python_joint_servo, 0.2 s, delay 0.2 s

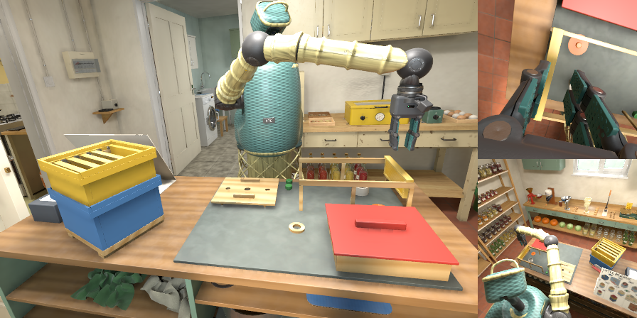R joints 117 -17 68 63 -53 -78 -100, 691 403 231, 0 -1 -100, -16 -99 1, 31. Torso joints 608. Base. Camera 1518 -20 497, -94 -10 -34, -8 99 -7
arm.servo_j([2.040, -0.299, 1.188, 1.104, -0.918, -1.362, -1.743])
arm.gripper.move(0.031)
torso.move(0.608)
base.move(0.000, 0.000, 0.000)

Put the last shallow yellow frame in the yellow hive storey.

arm.servo_j([2.006, -0.332, 1.165, 1.083, -0.935, -1.328, -1.763])
